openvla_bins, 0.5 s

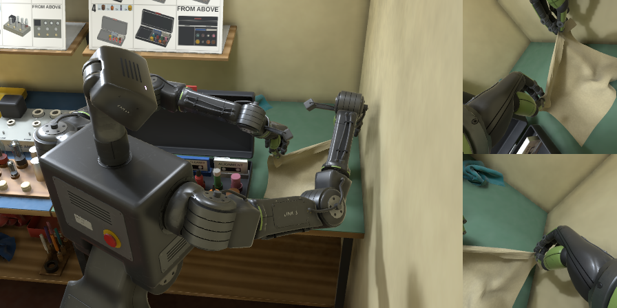R 315 -48 1626, 4 75 66, 22 -65 73, 0, tips 15 45 122, 22 56 125, 5 55 124, -12 52 122, -28 54 109. L 136 2 1648, 6 76 65, -59 55 -59, 0, tips 16 -46 121, 22 -58 125, 4 -55 123, -13 -53 122, -28 -55 110. Base. Camera 1953, -4 -77 -63

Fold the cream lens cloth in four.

130 125 136 128 128 128 0 128 128 128 128 128 128 128 128 128 128 128 128 128 128 128 131 129 129 128 127 129 0 128 128 128 128 128 128 128 128 128 128 128 128 128 128 128 128 128 128
